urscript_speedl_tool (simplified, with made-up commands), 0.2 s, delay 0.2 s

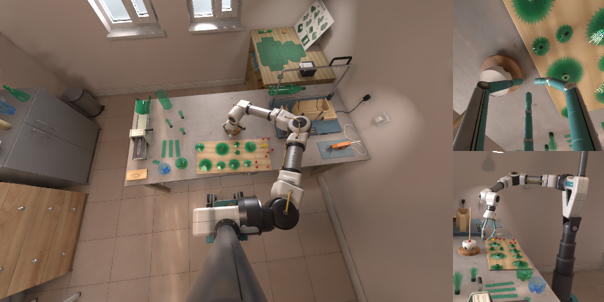R 21 1040 570, -10 98 15, -81 1 -58, 30, tips 0 -22 200, 19 11 200, -19 11 199. Base. Camera 1154, 0 93 37, 100 0 0

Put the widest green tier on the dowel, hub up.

speedl(in_tool([0.069, 0.155, 0.086, 0.00, 0.15, 0.00]), a=5)
rq_move(211)
set_thumb([0.000, 0.000, 0.000])
set_index([0.000, 0.000, 0.000])
set_middle([0.000, 0.000, 0.000])
set_base([0.000, 0.000, 0.00])
